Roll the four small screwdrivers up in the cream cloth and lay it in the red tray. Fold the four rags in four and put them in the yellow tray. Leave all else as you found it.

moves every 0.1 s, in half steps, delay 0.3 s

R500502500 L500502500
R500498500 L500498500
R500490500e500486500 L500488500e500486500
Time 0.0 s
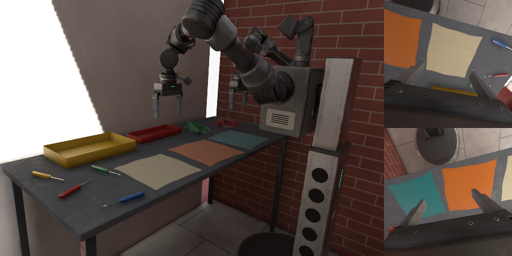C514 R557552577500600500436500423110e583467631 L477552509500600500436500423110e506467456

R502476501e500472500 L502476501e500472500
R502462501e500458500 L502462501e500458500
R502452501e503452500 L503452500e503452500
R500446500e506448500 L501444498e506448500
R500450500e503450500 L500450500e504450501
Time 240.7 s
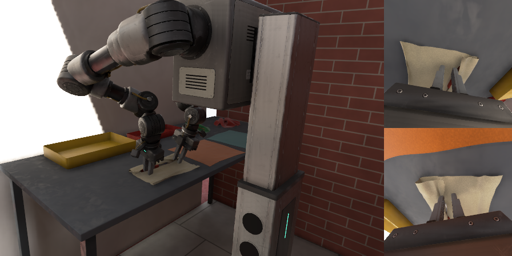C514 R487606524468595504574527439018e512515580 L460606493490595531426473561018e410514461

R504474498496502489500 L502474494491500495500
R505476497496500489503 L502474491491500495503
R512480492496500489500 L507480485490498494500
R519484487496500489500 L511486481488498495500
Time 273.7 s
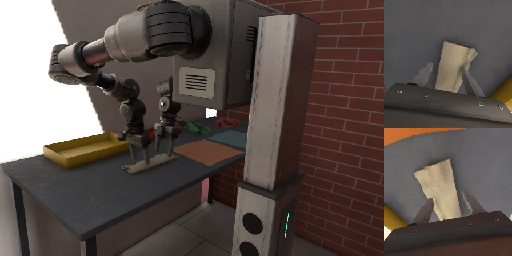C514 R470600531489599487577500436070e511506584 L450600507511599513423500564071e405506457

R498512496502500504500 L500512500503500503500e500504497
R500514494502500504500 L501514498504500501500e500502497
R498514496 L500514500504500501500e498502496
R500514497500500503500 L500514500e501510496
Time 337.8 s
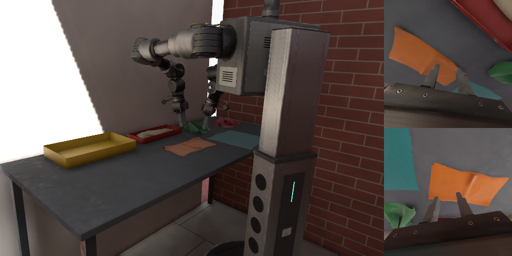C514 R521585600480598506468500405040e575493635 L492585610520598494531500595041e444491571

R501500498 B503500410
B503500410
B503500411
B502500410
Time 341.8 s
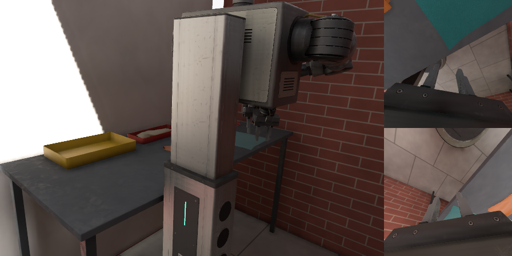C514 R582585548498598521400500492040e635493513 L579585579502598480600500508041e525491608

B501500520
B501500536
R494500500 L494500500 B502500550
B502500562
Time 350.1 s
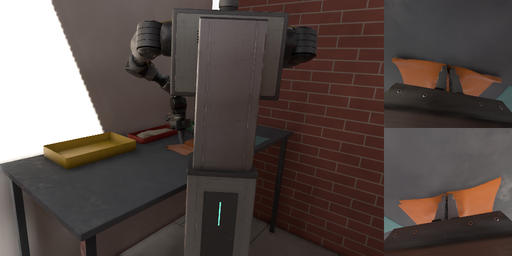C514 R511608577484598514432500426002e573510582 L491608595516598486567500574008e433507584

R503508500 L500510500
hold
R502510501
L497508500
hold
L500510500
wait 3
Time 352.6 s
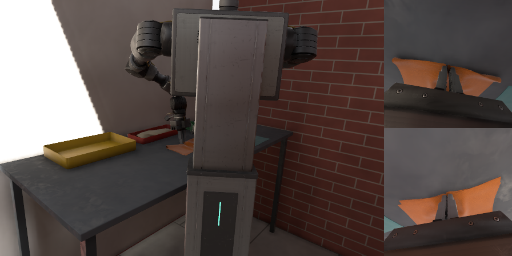C514 R511608577484598514432500426002e573510582 L491608595516598486567499574007e432507584

hold
L500510500
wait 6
L497508500
hold
R503508500 L500510500
hold
R502510501
hold
hold
hold
hold
hold
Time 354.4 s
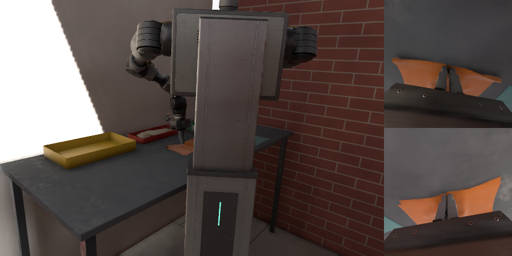C514 R511608577484598514432500426002e573510582 L491608595516598486567500574007e433507584

hold
hold
L499508502
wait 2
R503500500 L498500499
R503490500 L498490499
R502478501 L499476502
R501466498 L500464503
R500458497 L501460498502502501500
R501460498498500499500 L501460498
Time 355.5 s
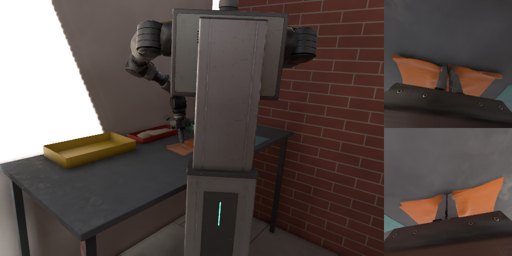C514 R511606577485598514432500426002e574509582 L490606596516598486567500574007e432506584

R502460501 L500460500
R500462500 L499462502
R500472500 L500472500
R501484498e497482503 L501484498499500502500
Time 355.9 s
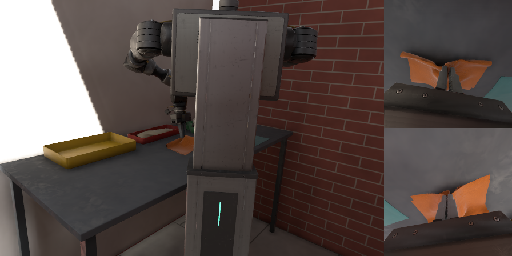C514 R511598577485598514432500426002e574505584 L491598595515598487568499573007e430502585

Re496486502 L500494500
hold
R500502500
hold
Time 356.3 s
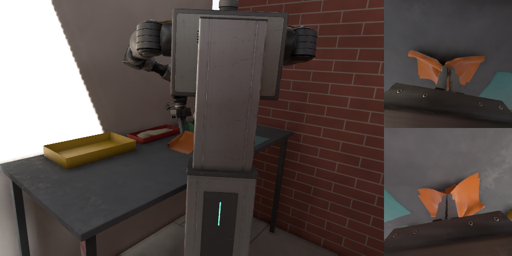C514 R511592577485598514432500426002e574500585 L490592595515598486568500573007e429498585

hold
hold
R500492500 L500490500
R502478501 L502478501
R504462501 L504462501
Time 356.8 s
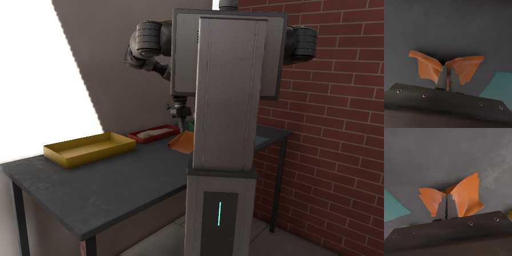C514 R511592577485598514432500426002e574499585 L490592596515598486568500573007e429498586

R504454501 L506454500
R506446502 L507446504500498500500
R507446504501498498500 L509446502498498499500e497458503
R513448506500494500500 L510448501498494499500
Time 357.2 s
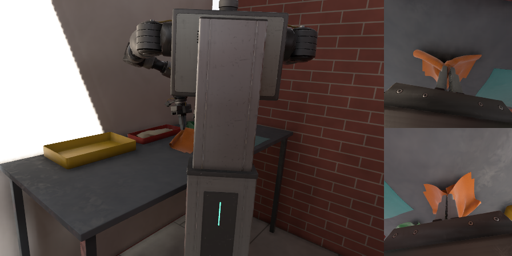C514 R512587577485598514432500426002e575496586 L491587596515598486568500573007e429495586

R519452509500488500500 L514452499500488500500
R526456512500482500500 L520458499500482500500
R534462513500478500500 L525460498500478500500
R539466515500476500500 L527464497500476500500
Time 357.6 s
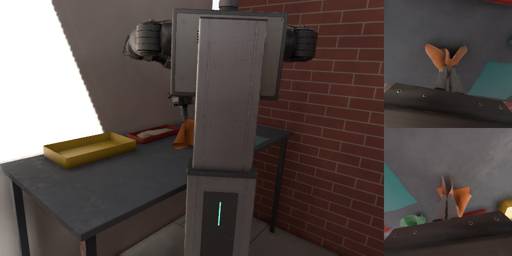C514 R514575578485598514434500425002e577488587 L492575596516598486566500575007e428487586

R541470517500474500500e556466503 L528468495500474500500
R544472517500472500500e560466501 L529472494500474500500
R545474518500472500500 L534476495498474499500
R548480518500474500500 L538480493498474499500
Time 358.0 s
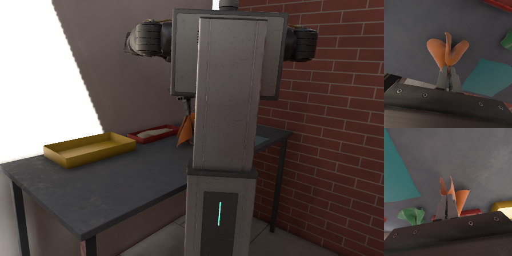C514 R520567581483598511447500415002e586481588 L497567596518598489553500585007e429483587

R549486516500474500500 L541486493500474500500
R552490516500474500500 L543488493500474500500
R551492515500474500500 L542492494500474500500
R538496511500480500500 L534496495500482500500
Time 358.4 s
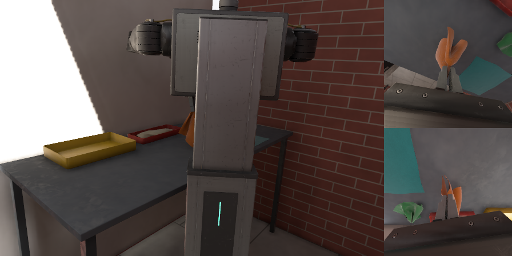C514 R530562584481598508463500407002e598475588 L504562594520598492536500593007e432481588

R523498507500488500500 L520498496500488500500
R510500503 L507500498
L500502500500498500495
hold
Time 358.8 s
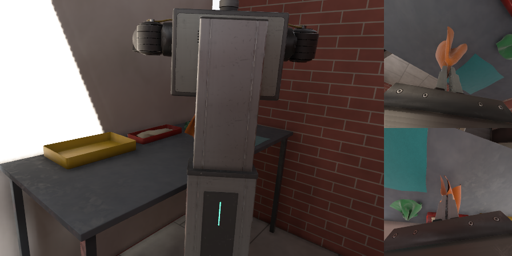C514 R539560587479598505478500402002e610474586 L512560593520598495522500598004e438481590

hold
hold
hold
hold
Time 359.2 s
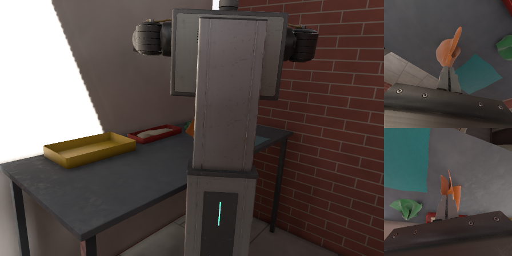C514 R539560587480598505479500402002e611474586 L512560593521598496520500598002e439481590

hold
hold
hold
hold
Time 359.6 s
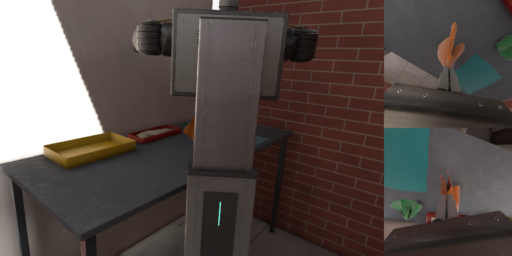C514 R540560587480598505479500402002e611474586 L512560593521598496520500598002e439481590

B500500504
B500500512
B500500522
R497502500 B500500532
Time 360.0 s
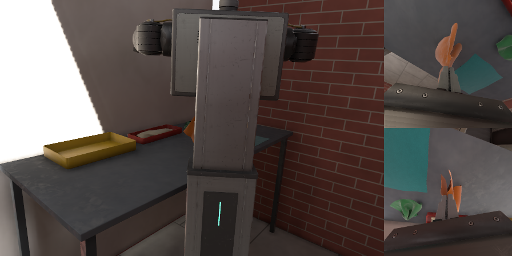C514 R540560587480598505479500402002e611474586 L512560593521598496520500598002e439481590

R496502499 L496502499 B500500541
B500500549
R498502499500498500500 B500500557
B500500564
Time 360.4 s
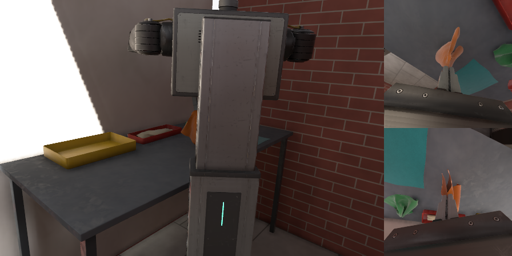C514 R532560588479598503486500401002e605474590 L505560592521598497514500599002e433481585

R498502499 B500500570
L498502499 B499500576
B499500580
B499500582
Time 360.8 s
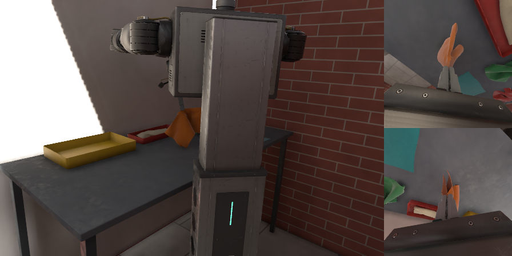C514 R511560587479598499506500400002e580474605 L483560586521598501494500600002e413481564

R498500499 L500500497 B499500584
B499500586
B500500586
B500500585
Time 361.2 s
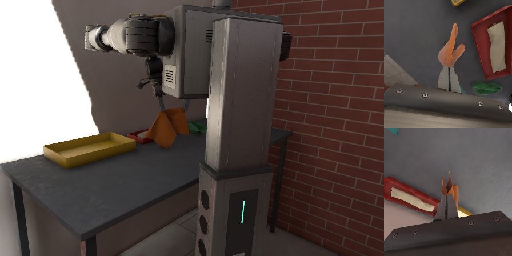C514 R488560581480598495526500404002e557474612 L462560574520598505474500597002e400481542

B499500582
L500502500 B499500579
B499500575
B499501568
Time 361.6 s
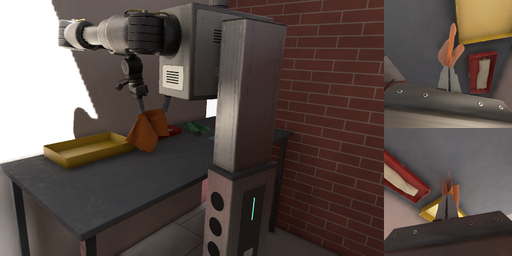C514 R464560569482598490549500413002e523474615 L440560556518598510451500587002e388481510

R502502501 B499501562
B499501555
L502502501 B500501547
B500501538
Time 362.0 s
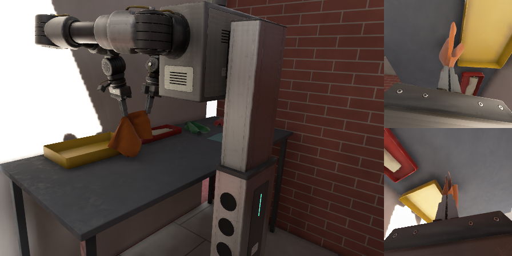C514 R447560554484598486566500425002e494474611 L426560536516598514434500575002e384481479

R502502501 B500501528
R503502503 B499501518
L502502504 B499501509
R503502503500500500500
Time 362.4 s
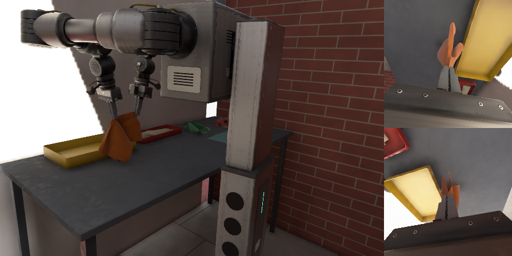C514 R438560543486598485575500434002e476474606 L419560522514598516425500566002e386481459

hold
hold
L500502500
hold
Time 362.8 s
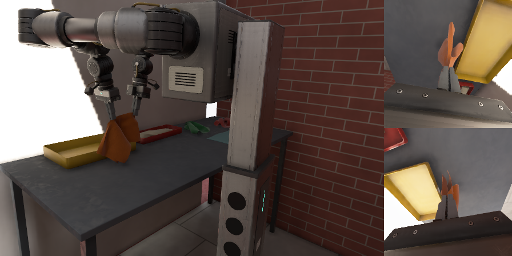C514 R437560541486598484577500436002e472474604 L419560520514598516423500564002e387481454

hold
B500500500
hold
hold
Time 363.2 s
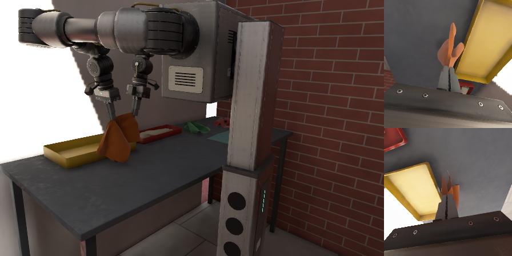C514 R437560541486598484577500436002e472474604 L419560520514598516423500564002e387481455

hold
hold
hold
hold
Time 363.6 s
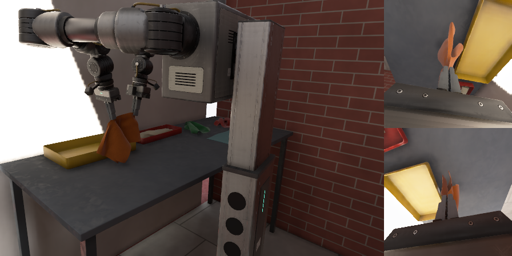C514 R437560541486598484577500436002e472474604 L419560520514598516424500564002e387481455

hold
hold
hold
hold
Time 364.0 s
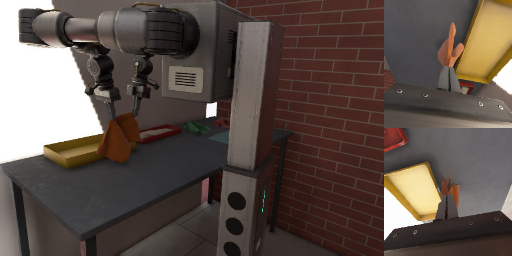C514 R437560541486598484577500436002e472474604 L419560520514598516423500564002e387481455

hold
hold
hold
hold
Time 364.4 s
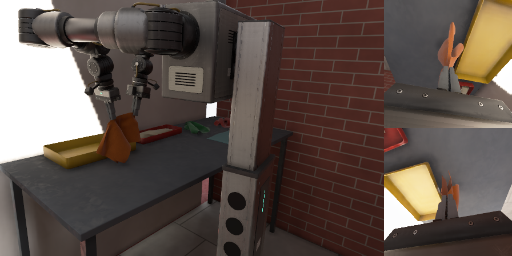C514 R437560541486598484577500436002e472474604 L419560520514598516424500564002e387481455

hold
R507502492 L507502492
R514500483e495500496 L514500481e498484490
R523498470e489496485 L525498468e496474483
R530498460 L530496460e496474480
R535498456 L535498456e497490479
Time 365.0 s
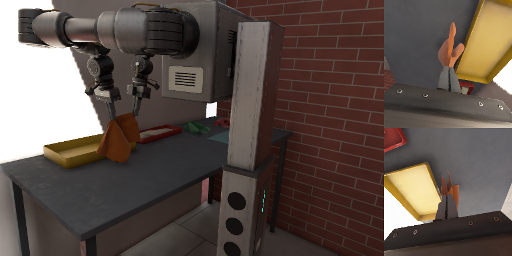C514 R437560541486598484577500436002e472474604 L420560520514598516424500564002e387481454

R534498458 L534498458
R537504460 L535504459
R535502462498498499500 L535502462
R540512466 L540512466
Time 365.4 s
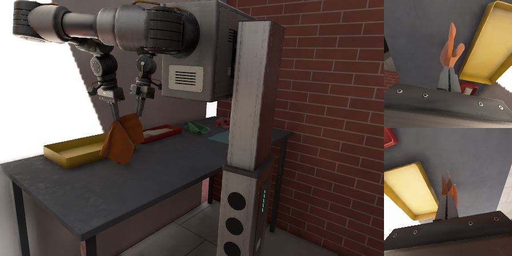C514 R443560533486598484576501436002e469473600 L426560512513598516423500564002e386477451

R542518473 L543518471
R542526488 L542526488498498499500
R540532506 L540530506
R538534520498500499500 L538534520497500497500
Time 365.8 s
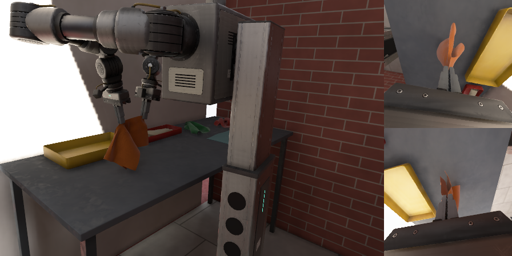C514 R451560525487598484577500436002e465474595 L433561504513598516423500564002e385479448

R535534530497500497500 L535534530
R532534533498500496500 L532534533
R529532533498500496500 L528532535498500499500
R525534535498500496500 L524534534497500495500
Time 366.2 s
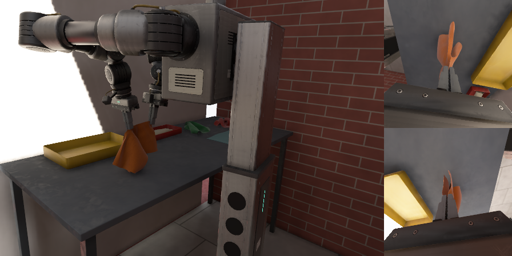C514 R459566527487598483577499436002e465479595 L441566505515598515423502564002e387484455

R521536537495500496500e542526549 L520534535495500493500
R516536537494500495500e546526550 L516536537495500493500
R511536539494500492500e551532552 L511536539495500493500
R507538541492500491500e553534546 L509538539492498491500
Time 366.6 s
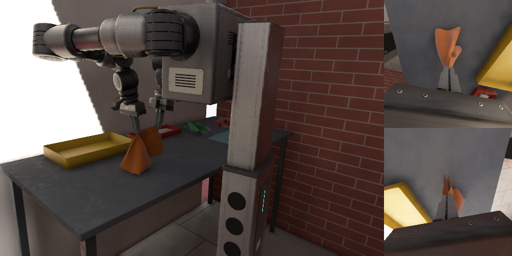C514 R464573533490598482577496436002e471486603 L446573512517598513423505564002e390490464

R503536539491500489500 L503536539492498491500
R500536540491500489500 L499536538492500491500
R499536538491500489500 L499536538494500489500
R497536537491500489500 L497536537492500488500
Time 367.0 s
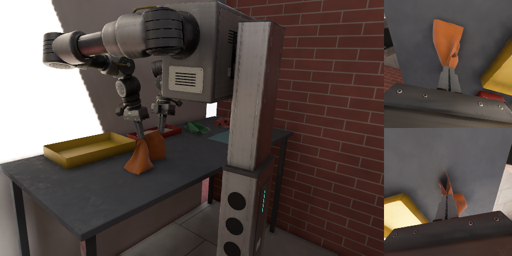C514 R466581542496597476576487436002e483494615 L449581521523597508424513563002e394497472

R493538536492500491500 L493538536491500489500
R488538535492500491500 L488538535491500489500
R485538532492500491500 L486538535492500491500
R484538531491500489500 L484538531492500491500
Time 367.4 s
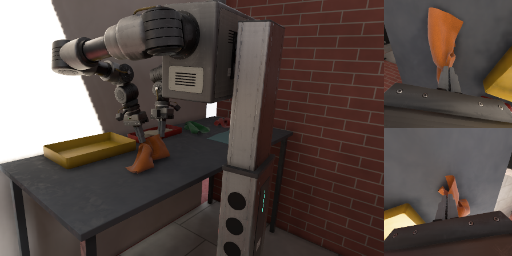C514 R466587549503595470575478437002e490497619 L448587528530595503425522563002e397501476

R483538532492500488500 L482538530492498491500
R481538531492500491500 L480538530492498491500
R480538530492500491500 L480538530492500491500
R480538530492500491500 L480540530492500491500
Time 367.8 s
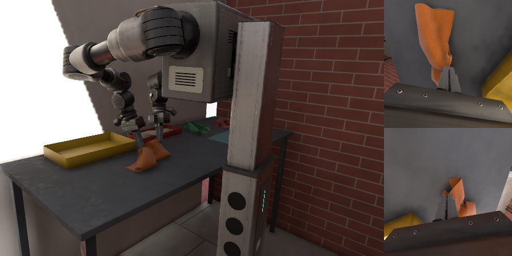C514 R463594556509593464573469439002e493501621 L445594535537593497427531561002e403505483

R481534528492500491500 L481538528492500491500
R486528519495500493500 L485528521494500495500
R491518513498500496500 L491516513497500497500
R495508506 L495508506
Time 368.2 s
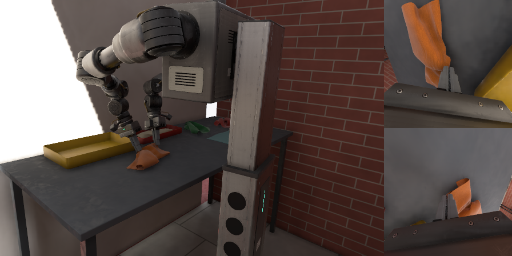C514 R459602562516590459571461441002e492505619 L441602541543590492429539559002e410509491

hold
hold
hold
R500502500498500499500
